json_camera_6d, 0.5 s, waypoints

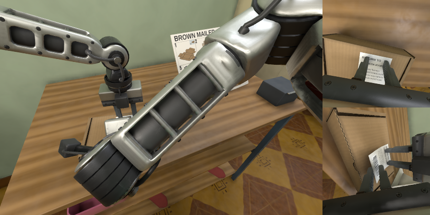R -93 77 378, -15 1 99, -13 -99 -1, 14. L -111 30 458, 0 74 68, 98 -13 14, 34. Base. Head 0 42. Camera 412, 0 -74 -67
{"right": {"position": [-0.093, 0.077, 0.378], "rotation": [-0.981, 0.131, -0.146, -0.131, -0.991, -0.011], "gripper": 0.014}, "left": {"position": [-0.111, 0.030, 0.458], "rotation": [-0.192, -0.664, 0.723, 0.981, -0.130, 0.142], "gripper": 0.034}, "base": [0.000, 0.000, 0.000], "head": [-0.002, 0.734]}

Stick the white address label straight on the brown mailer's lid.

{"right": {"position": [-0.032, 0.057, 0.343], "rotation": [-0.995, 0.031, -0.091, -0.047, -0.983, 0.177], "gripper": 0.014}, "left": {"position": [-0.111, 0.031, 0.455], "rotation": [-0.192, -0.655, 0.730, 0.981, -0.129, 0.142], "gripper": 0.034}, "base": [0.000, 0.000, 0.000], "head": [-0.002, 0.734]}
